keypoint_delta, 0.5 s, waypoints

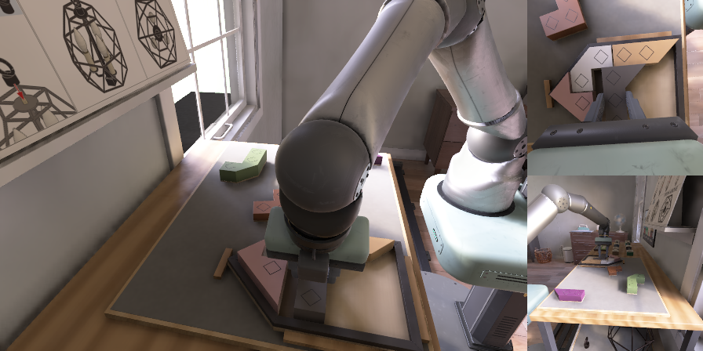R 62 342 297, 8 94 32, 98 0 -22, 38. Base. Camera 392, -1 53 85, 100 2 0

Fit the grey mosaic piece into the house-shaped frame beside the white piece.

R500501500485500503515500496 B500500500
